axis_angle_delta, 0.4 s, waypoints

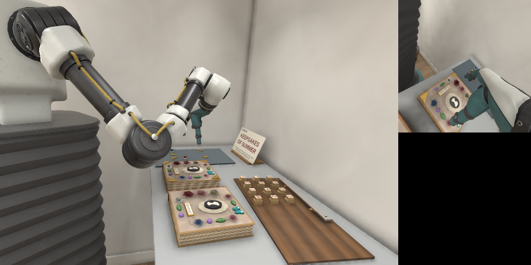R 417 -254 199, -3 5 -100, 24 97 4, 96, tips 15 -12 123, 24 106 124, 6 106 125, -10 40 66, -21 39 59. Base. Camera -157 -777 398, 75 62 -23, 65 -76 5

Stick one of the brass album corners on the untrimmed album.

position: 1.7 1.7 3.2; rotation: -0.79 -0.47 -0.38 3.4; thumb: 0.0 0.0 0.0; index: 0.0 0.0 0.0; middle: 0.0 0.0 0.0; ring: 0.0 0.0 0.0; little: 0.0 0.0 0.0
base: 0.0 0.0 0.0
